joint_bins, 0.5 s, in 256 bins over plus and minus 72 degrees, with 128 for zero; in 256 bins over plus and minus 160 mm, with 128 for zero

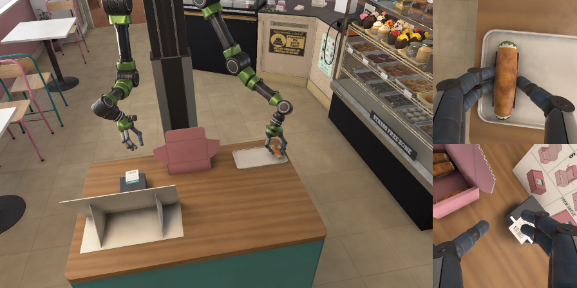R joints 15 7 95 37 -114 10, 555 -211 193, 53 37 -76, 81 -49 33, 45, tips 0 -31 145, 12 31 147, -12 30 146. L joints 40 27 42 38 -82 33, 548 492 27, 34 8 -94, 2 -100 -8, 28, tips 0 24 145, 12 -22 147, -12 -22 147. Torso joints 781. Base. Camera 1808 10 1123, -78 10 -62, 16 99 -4

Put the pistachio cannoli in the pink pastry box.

128 128 128 128 128 128 90 128 128 128 128 128 128 128 128 128 124 108 182 128 104 152 28 128 128 128 128 128 128 128 128 128 128 128 128 128
